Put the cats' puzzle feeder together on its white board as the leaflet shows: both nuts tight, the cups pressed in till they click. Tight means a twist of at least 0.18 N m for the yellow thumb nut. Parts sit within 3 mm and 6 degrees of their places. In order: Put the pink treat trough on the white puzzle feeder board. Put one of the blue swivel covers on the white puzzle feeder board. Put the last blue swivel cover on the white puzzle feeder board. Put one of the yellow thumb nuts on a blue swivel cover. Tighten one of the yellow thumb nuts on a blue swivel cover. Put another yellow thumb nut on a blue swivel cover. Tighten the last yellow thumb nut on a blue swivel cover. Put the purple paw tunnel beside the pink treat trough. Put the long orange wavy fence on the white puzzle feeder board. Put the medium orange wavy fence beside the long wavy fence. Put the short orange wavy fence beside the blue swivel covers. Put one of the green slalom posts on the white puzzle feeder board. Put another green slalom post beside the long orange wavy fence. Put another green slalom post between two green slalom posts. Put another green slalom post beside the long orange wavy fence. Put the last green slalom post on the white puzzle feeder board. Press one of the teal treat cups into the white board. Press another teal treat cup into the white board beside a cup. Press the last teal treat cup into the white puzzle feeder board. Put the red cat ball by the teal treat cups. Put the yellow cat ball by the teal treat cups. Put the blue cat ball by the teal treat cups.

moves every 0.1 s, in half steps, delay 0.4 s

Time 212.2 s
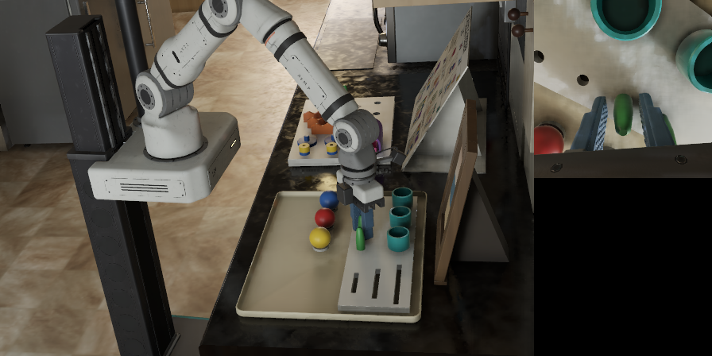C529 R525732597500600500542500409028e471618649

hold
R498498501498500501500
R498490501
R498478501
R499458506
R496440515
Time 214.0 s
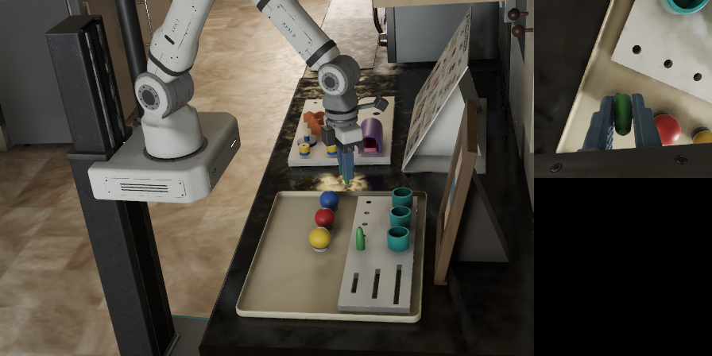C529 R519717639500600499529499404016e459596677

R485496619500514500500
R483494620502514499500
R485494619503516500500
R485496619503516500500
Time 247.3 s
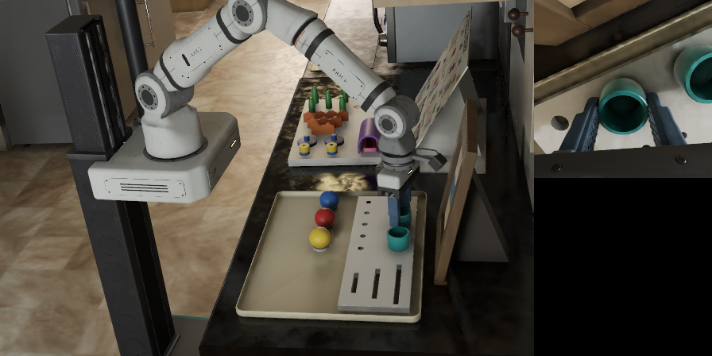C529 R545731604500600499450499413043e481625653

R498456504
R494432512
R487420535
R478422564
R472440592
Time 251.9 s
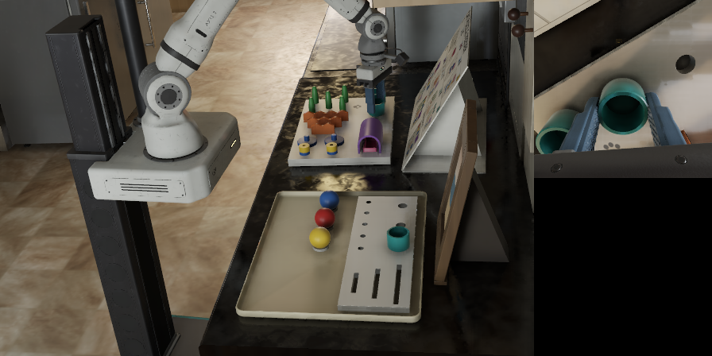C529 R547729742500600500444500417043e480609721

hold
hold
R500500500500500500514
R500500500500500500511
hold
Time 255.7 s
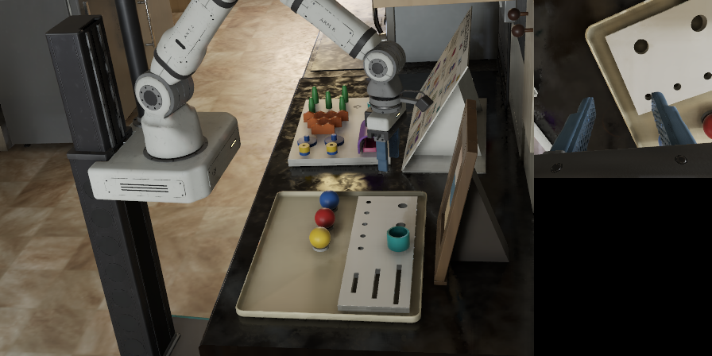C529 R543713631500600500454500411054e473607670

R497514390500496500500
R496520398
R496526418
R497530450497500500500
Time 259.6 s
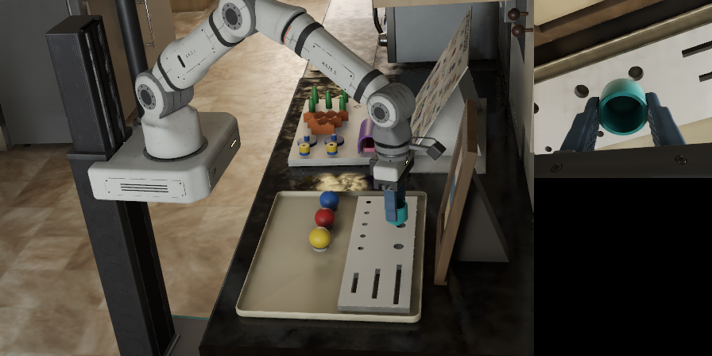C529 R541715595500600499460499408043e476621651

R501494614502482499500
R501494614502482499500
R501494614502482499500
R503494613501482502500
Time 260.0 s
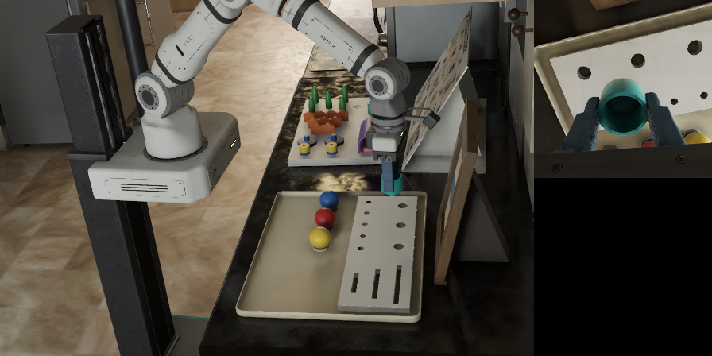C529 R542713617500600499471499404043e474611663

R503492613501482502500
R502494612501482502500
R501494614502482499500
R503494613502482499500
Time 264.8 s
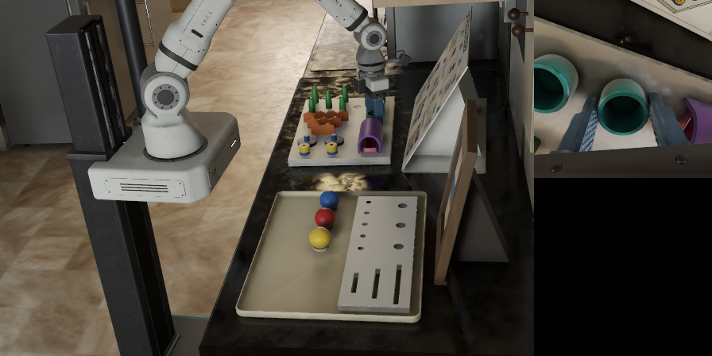C529 R544729724500600500527500404056e479606713

R500468500
R499438498
R496414488
R487414462
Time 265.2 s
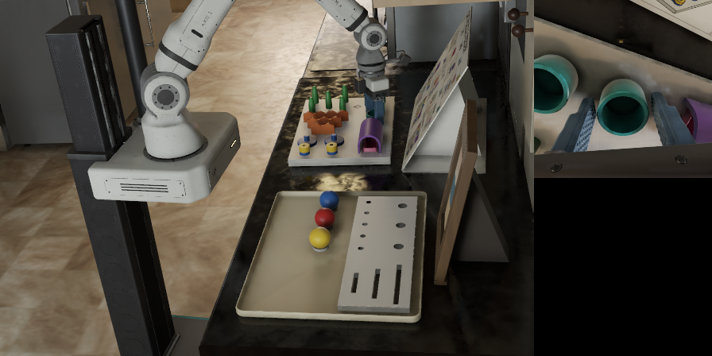C529 R544729724500600500527500404054e478605713

R478434434500502500500
R468466409
R465492394500504500500
R460504387
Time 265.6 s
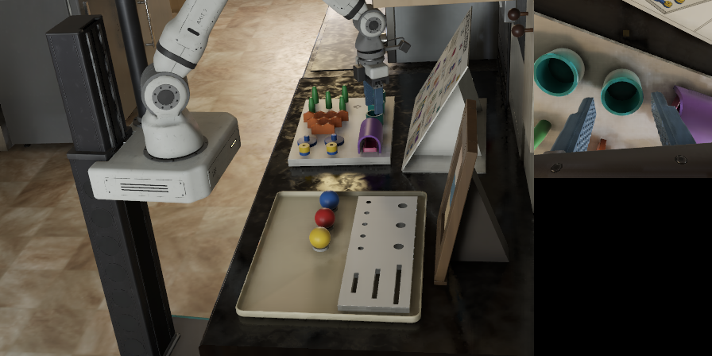C529 R544716723501600500527500404054e470599710

R459506386498504501500
R460506387
R462506386500504500500
R462506386
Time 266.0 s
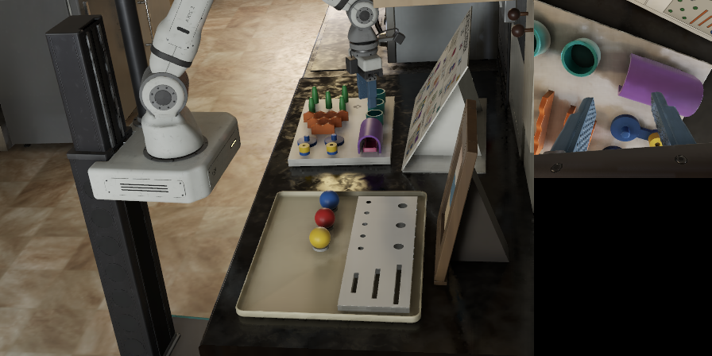C529 R538710707501600500526500403054e464595704

R460506387498504501500
R460506387
R462508386498504501500
R462508386
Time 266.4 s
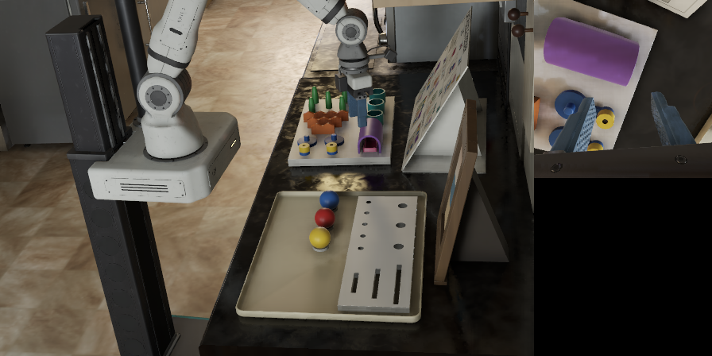C529 R529711681501600501523500403054e458593693

R462506386500504500500
R462506386
R462508386498504501500
R462510386
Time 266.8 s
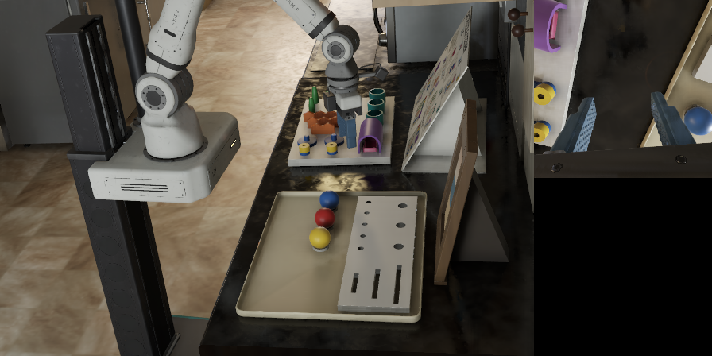C529 R522712661500600500521500402054e457593686

R461512389497504500500
R464520397
R468526409
R480532440
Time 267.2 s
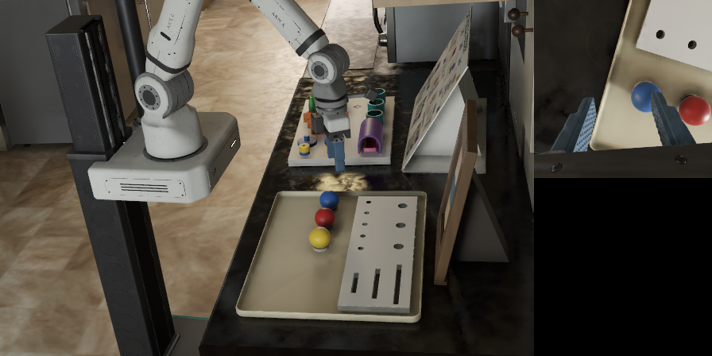C529 R513714635500600501519501402054e455595673

R491530472
R498518494
hold
R500500500
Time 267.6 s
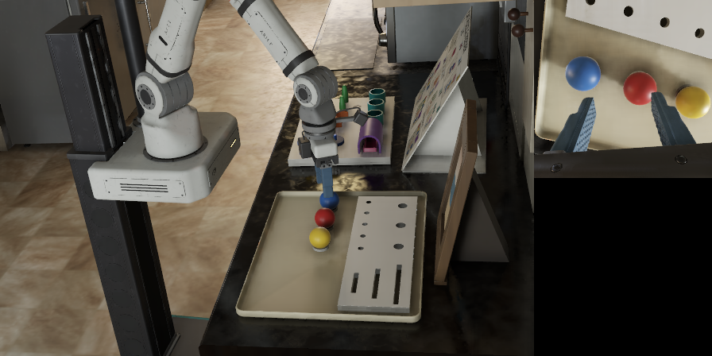C529 R507717617500600500517500402054e455599665

hold
hold
R500500500500500500504
R500500500
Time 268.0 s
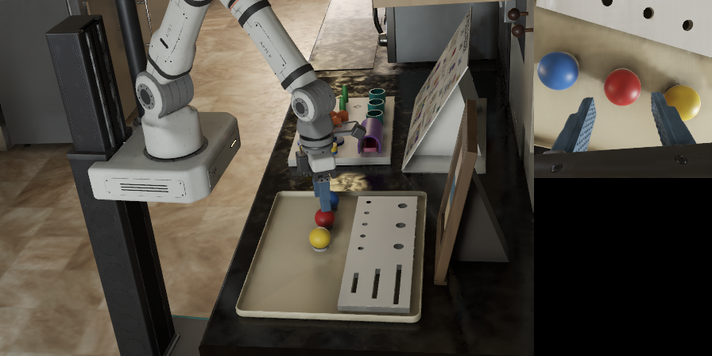C529 R506722613500600500517500402054e457601662

hold
hold
R501506502
R501516502
R502530503501502502500
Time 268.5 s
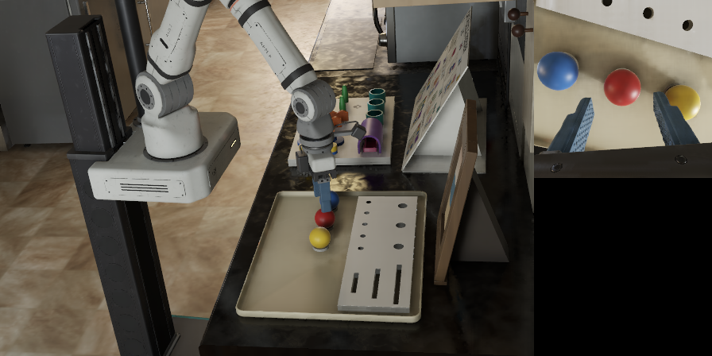C529 R506722613500600500517500402058e457601662

R501542502
R500546500500500500500
R500538500
R500524500
R500512500
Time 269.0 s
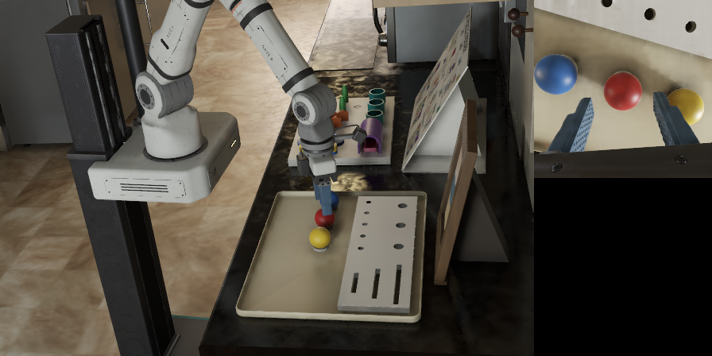C529 R506726614500600500517500401058e459603660

hold
hold
hold
R500498500500500500460
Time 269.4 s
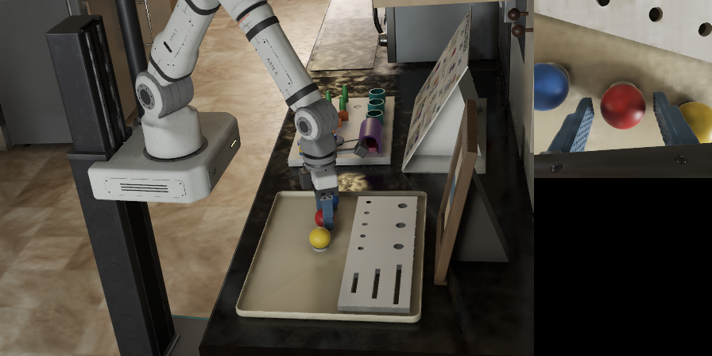C529 R506733614500600500517500401058e462606657

R500498500500500500460
R500498500500500500460
R498500501500500500460
R500500500500500500490
R500500500500500500490
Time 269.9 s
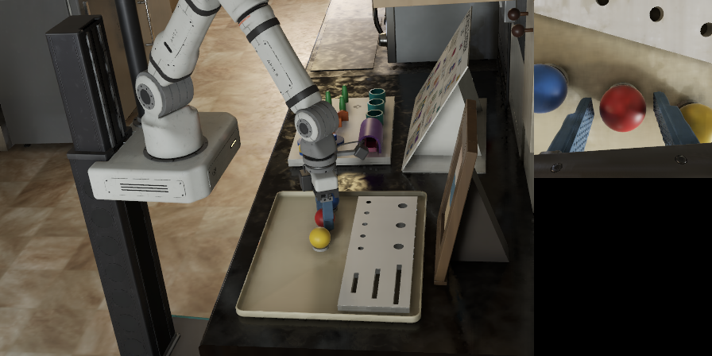C529 R506733613500600500517500401054e461606657

R500494500500500500490
R500482500
R501456504
R504428512
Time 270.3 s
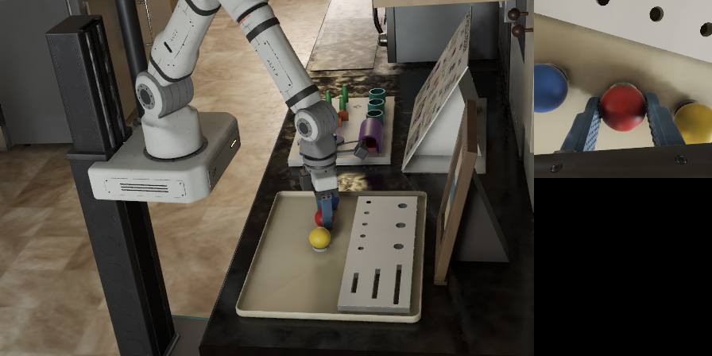C529 R506733613500600500517500401042e461606657

R509412528
R515416554500502500500
R525440579500504500500
R530470600501506502500
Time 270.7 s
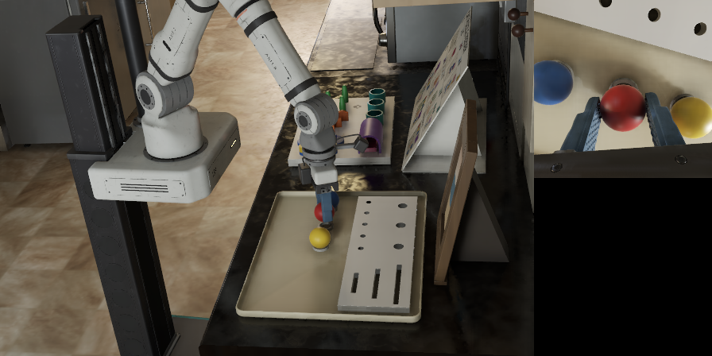C529 R506727614500600500517500401042e460604659

R533492610501508502500
R534500612502508499500
R533500613502508499500
R533500613502508499500
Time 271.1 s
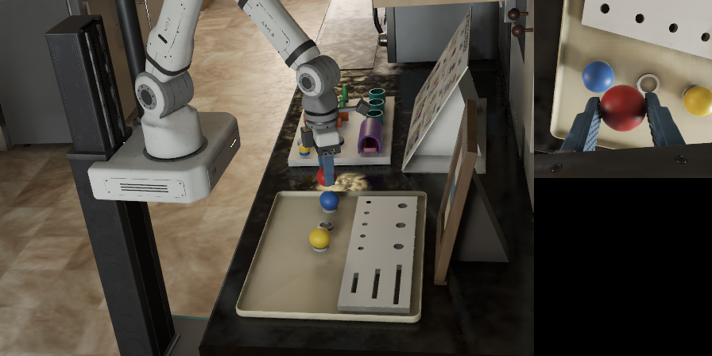C529 R511712629500600499514499401042e454595673

R534500612500508500500
R534500612500508500500
R534500612502508499500
R534500612502508499500
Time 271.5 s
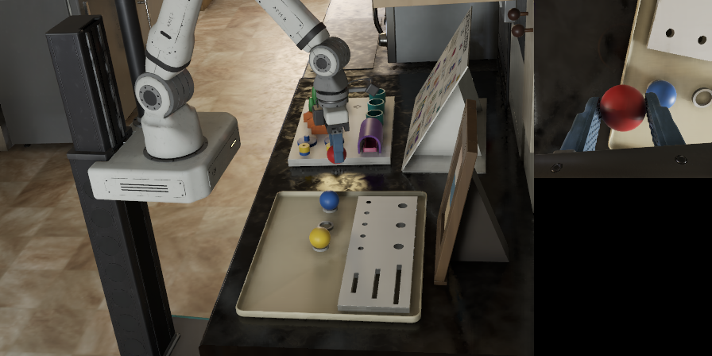C529 R518712652500600499509499400042e455593683

R534500612502508499500
R534500612502508499500
R536500613502508499500
R536500613503508500500
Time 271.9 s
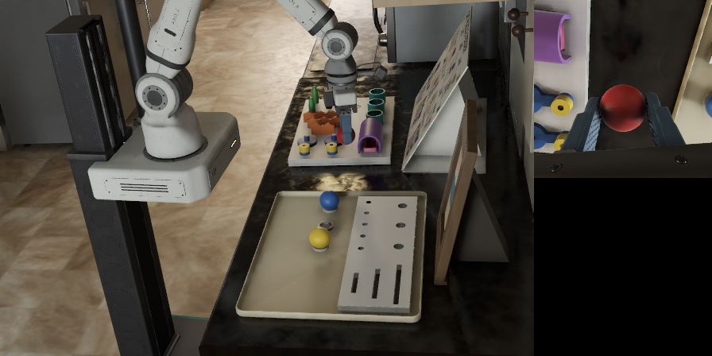C529 R524712674500600499503499400042e457592692

R536500613501508502500
R534500612500508500500
R534500612502508499500
R534500612502508499500
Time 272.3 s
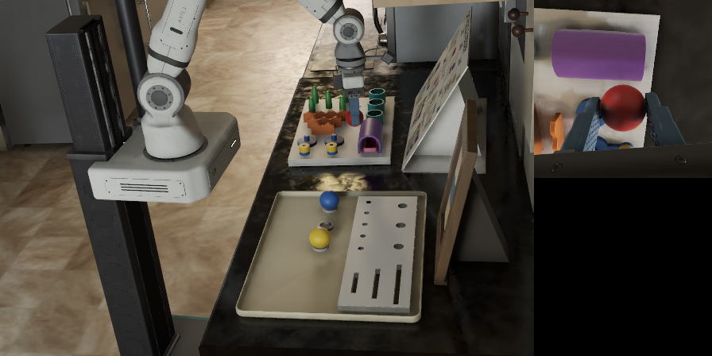C529 R531712697500600499497499400042e460594700

R536502613502508499500
R536502613500508500500
R534502612502508499500
R534502612502508499500
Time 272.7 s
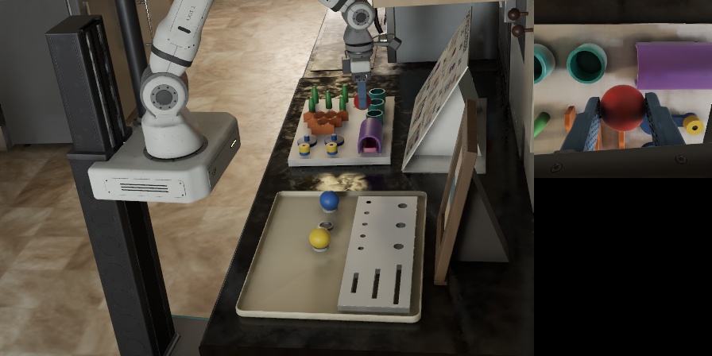C529 R538712720500600499491499400042e466597709

R532510609502506499500
R530518600
R523526573
R512530539
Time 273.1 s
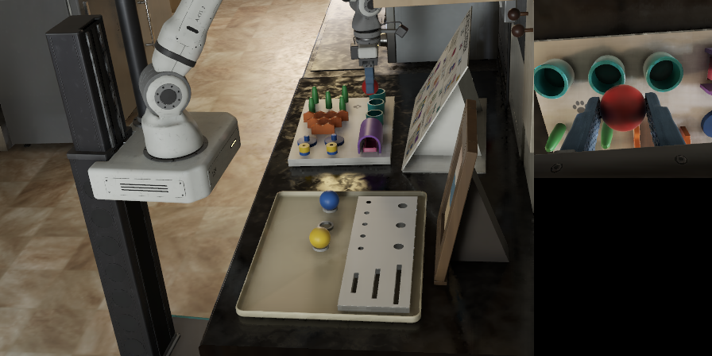C529 R545712743500600499486499401042e472602720

R504524515
R500512503
R500502500500502500500
hold
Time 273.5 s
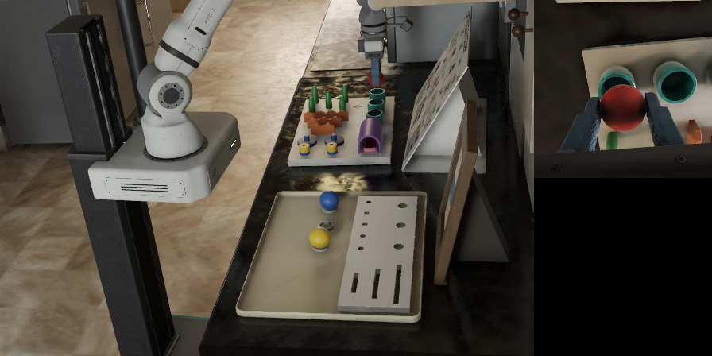C529 R550716758500600499485499401042e477608727

hold
hold
R499504498
R497510500
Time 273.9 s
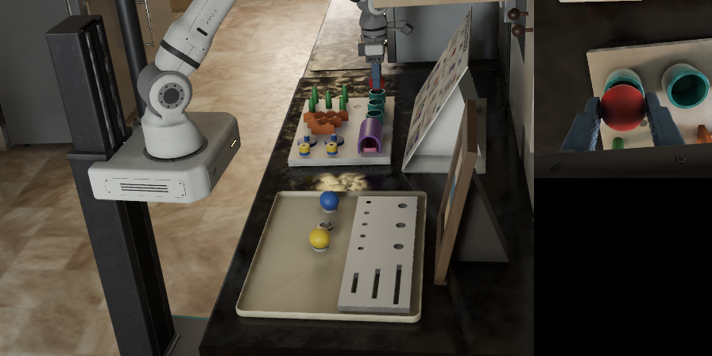C529 R550719759500600500484500401042e478609728

R497512500
R498512501
R500512500
R500512500
R500508500
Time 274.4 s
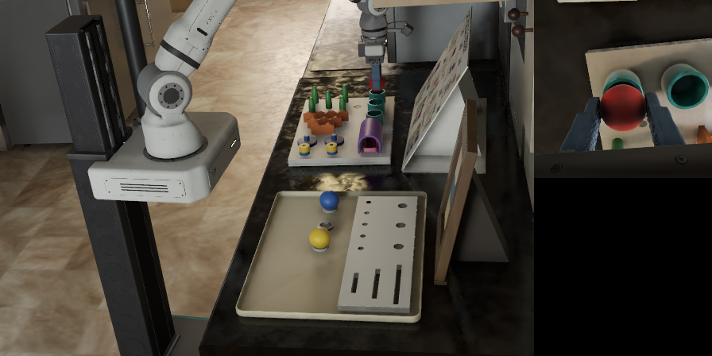C529 R550720759500600500484500401042e479610729

hold
hold
R500502500500500500516
hold
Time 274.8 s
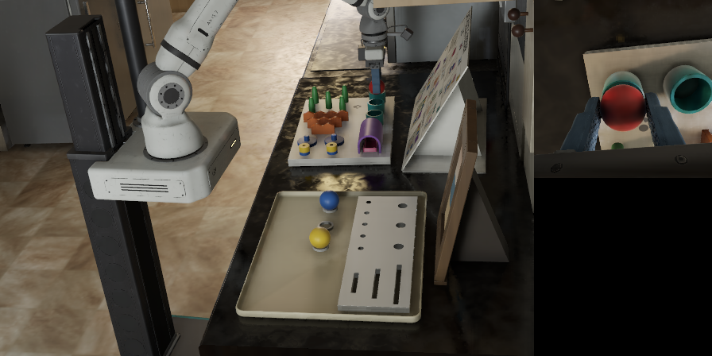C529 R550722759500600500484500401042e480611729

hold
hold
R500494500
R500482500
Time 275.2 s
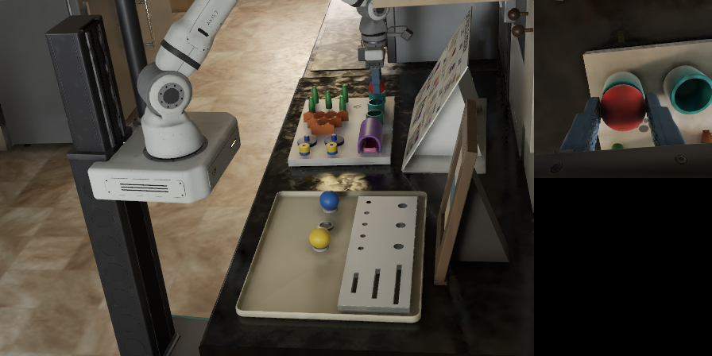C529 R550723759500600500484500401047e480611729

R502464499
R499438496
R494422482
R486428455
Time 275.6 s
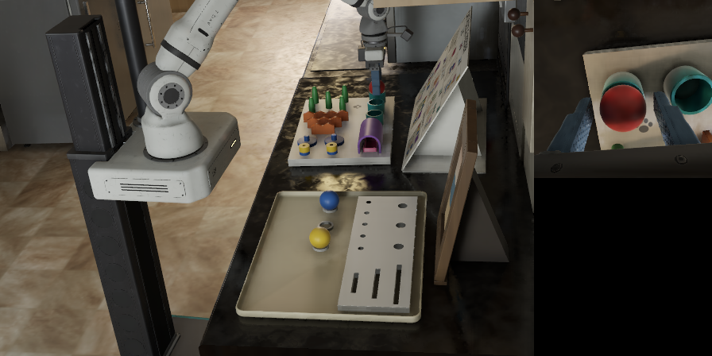C529 R550722759500600500484500401058e479610729

R479450426
R473478405
R469498393
R467506390
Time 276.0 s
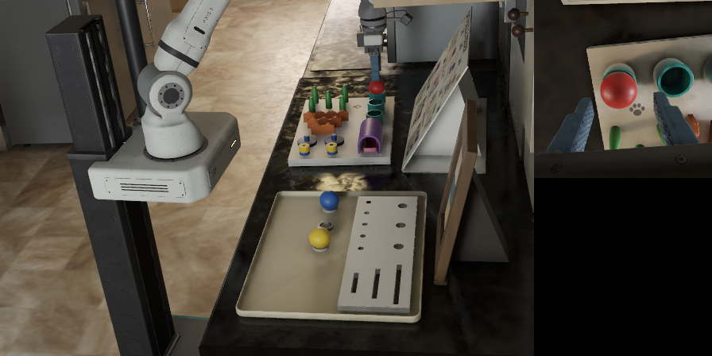C529 R549708755501600500484500401058e473604725

R467506390
R468506391
R468506391
R470508390
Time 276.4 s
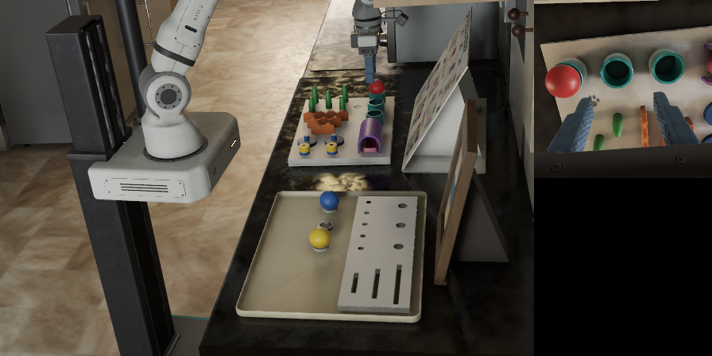C529 R544706737501600500484500401058e468599717

R467508390
R467506390
R468506391
R470506390
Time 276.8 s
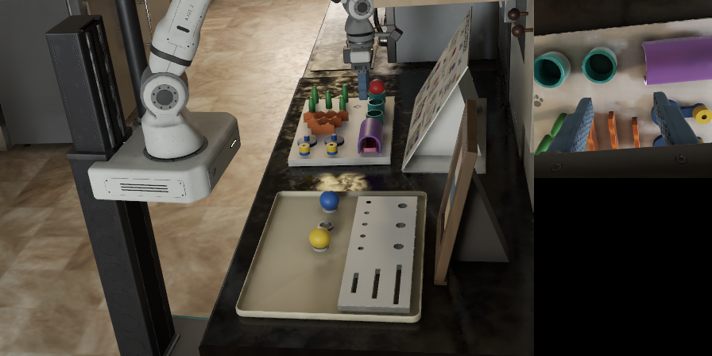C529 R537707715501600500484500401058e462595708

R470506390498502501500
R468508391
R468508391
R470508390
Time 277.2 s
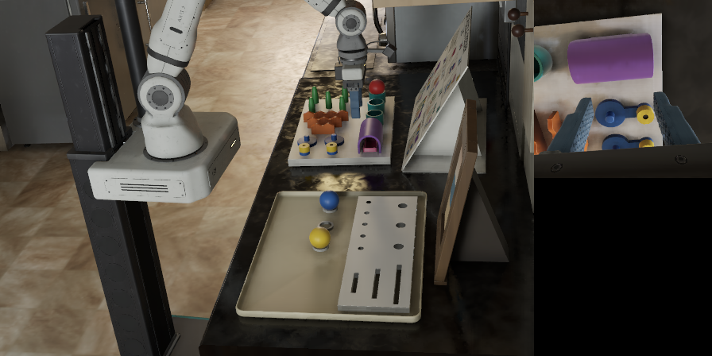C529 R531709693501600500484500401058e458593699

R468506389
R470506390
R470506390
R470508390
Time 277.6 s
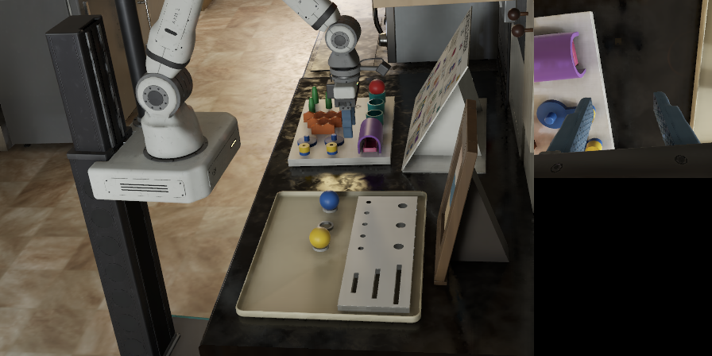C529 R524710668500600500483500401058e456592689

R470508390500500500500
R468508391
R470506390
R468506389
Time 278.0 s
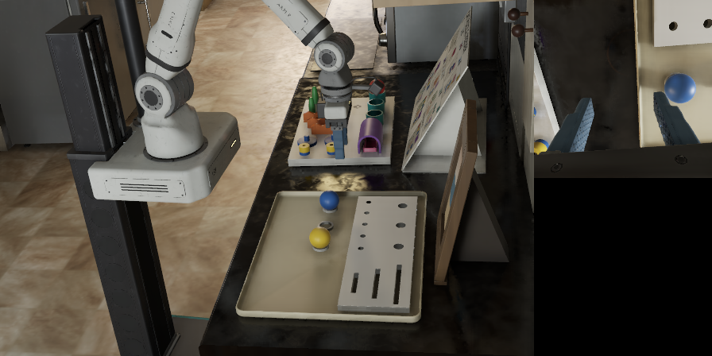C529 R517712645500600500483500401058e455594680

R470508390
R468512391
R470516395
R471522402
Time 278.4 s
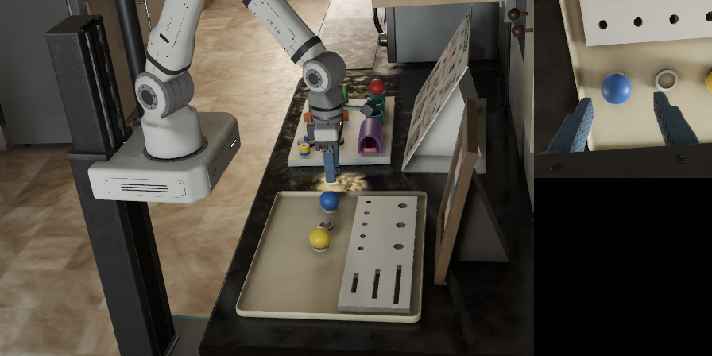C529 R511713623500600500483500401058e455597669

R477528420
R487530452
R496528481
hold
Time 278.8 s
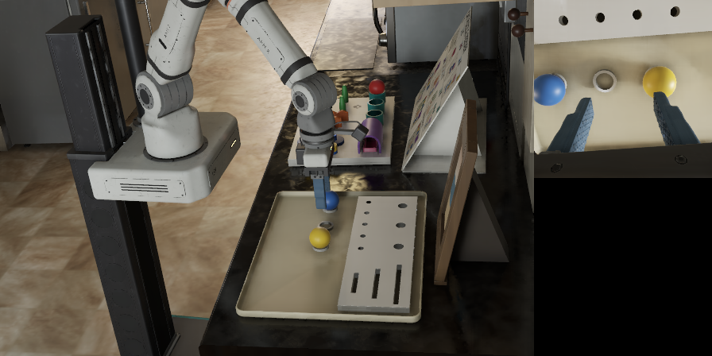C529 R505716601500600500483500401058e455603657

hold
hold
hold
R498512501500502500500
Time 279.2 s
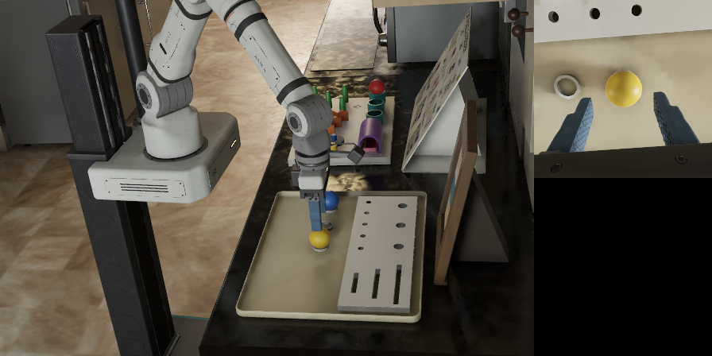C529 R503722595500600500483500401058e456606652

R497524500
R497538500
R499544498
R498544501
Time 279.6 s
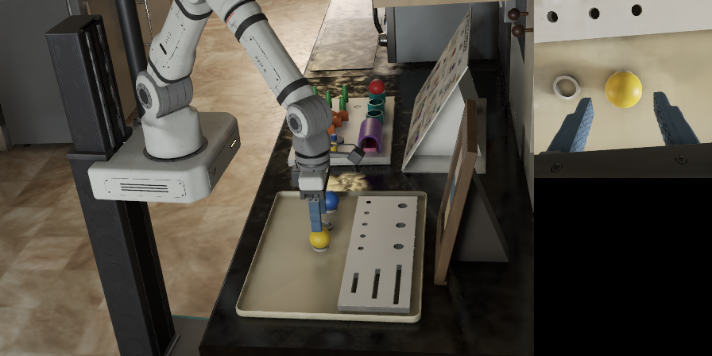C529 R503722595500600500483500401058e457606652

R500532500
R498518501
hold
hold
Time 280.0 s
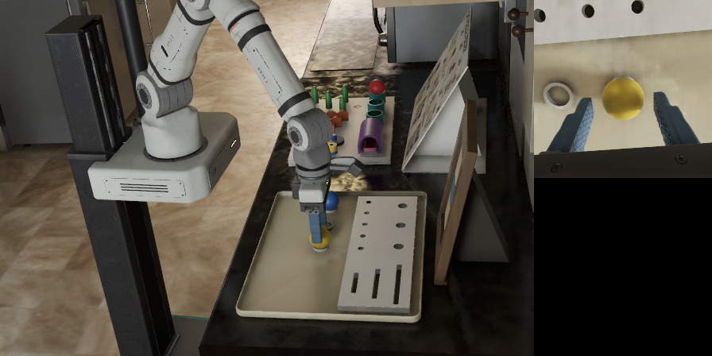C529 R502730595500600500482500402058e459610649

hold
R500500500500500500460
R500500500500500500460
R500500500500500500460
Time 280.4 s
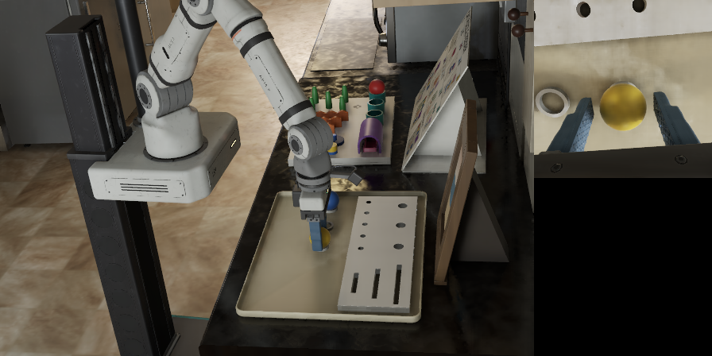C529 R502733595500600500482500402058e460611648

R500498500500500500460
R500498500500500500460
R500498500500500500490
R500498500500500500490
R501488502500500500490
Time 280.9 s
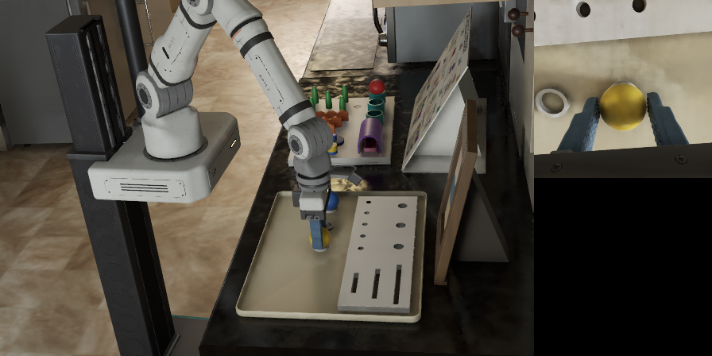C529 R502733595500600500482500402044e460611648

R502474506
R508452524
R515438546
R524440575
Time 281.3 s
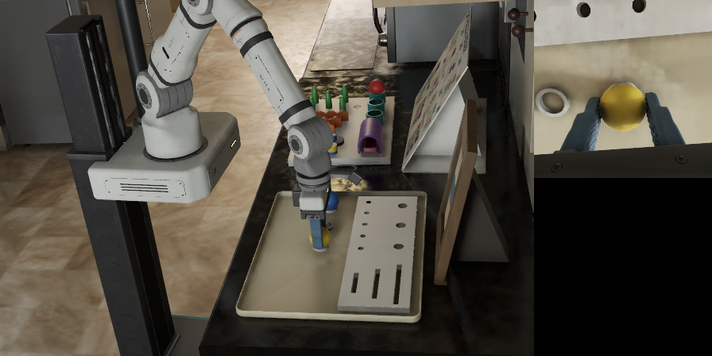C529 R502732595500600500482500402042e460610648

R528454594
R531472604
R532482609
R533488610
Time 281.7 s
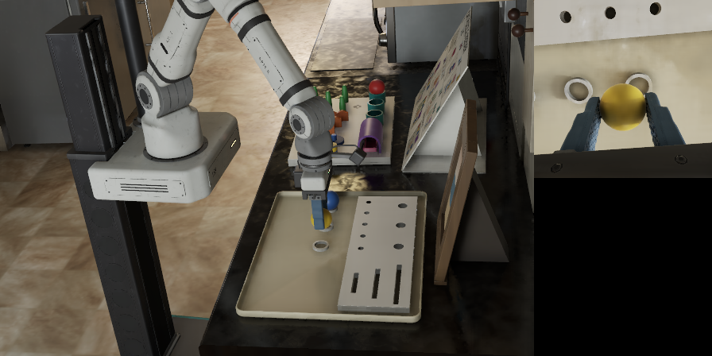C529 R505721604500600499482499402042e457604657

R533490610
R532490609
R532490609
R533490610500498500500
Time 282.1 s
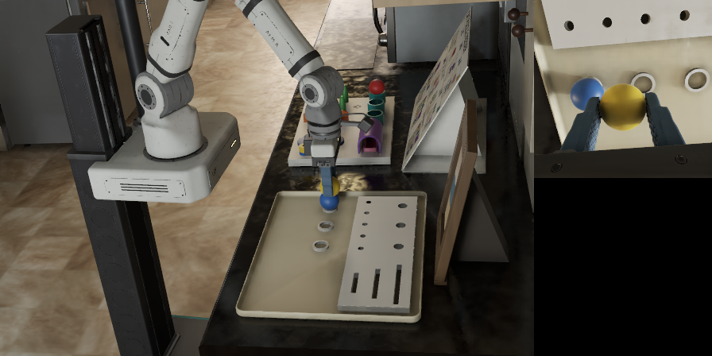C529 R511717623500600499482499402042e457599667

R533490610
R533490610
R534490607
R535490609
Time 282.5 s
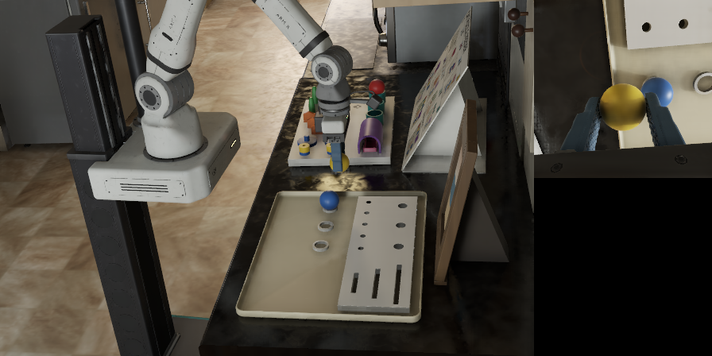C529 R518715645500600499482499402042e457595678

R533492610
R533490610
R532490609
R535490609
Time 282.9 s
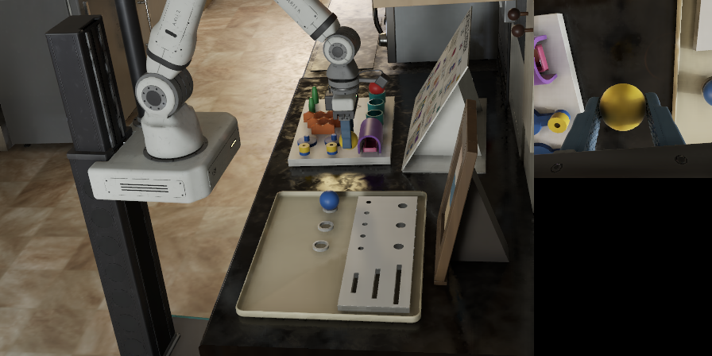C529 R525713670500600499483499401042e458593690

R535492609
R535492609502498499500
R533490610
R533490610
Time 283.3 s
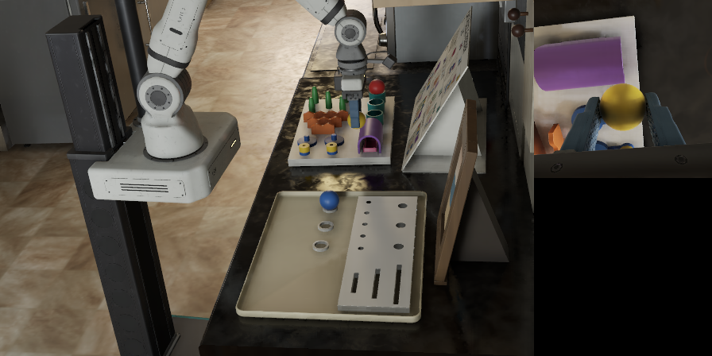C529 R532711692500600499483499401042e460594698

R533492610
R535500609
R532508606
R528526594
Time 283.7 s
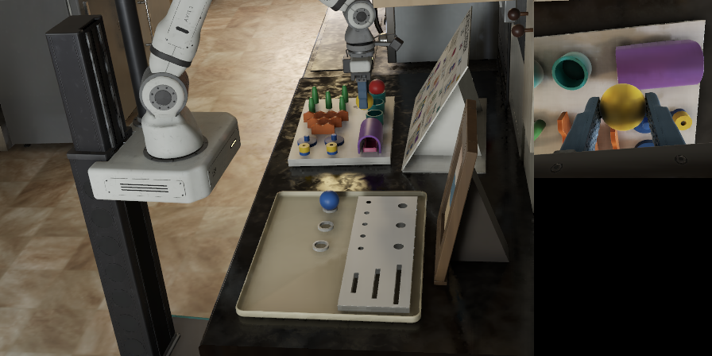C529 R538709712500600499484499401042e463595705

R522542576
R514546545
R506536518
R501518502
